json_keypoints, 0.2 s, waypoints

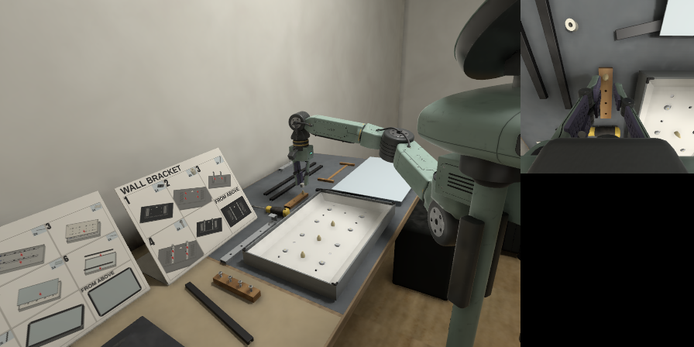R 855 62 77, -1 0 -100, -86 -51 1, 21. Base. Camera -188 630 548, 88 -33 -34, -38 -92 -9
{"arm": {"points": [856.1, 61.0, 196.6, 872.5, 72.0, 76.5, 837.0, 51.1, 76.8]}, "base": [0.0, 0.0, 0.000]}

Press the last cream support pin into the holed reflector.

{"arm": {"points": [858.8, 61.3, 191.6, 876.9, 71.7, 71.7, 841.5, 50.7, 71.6]}, "base": [0.3, 0.5, 0.000]}
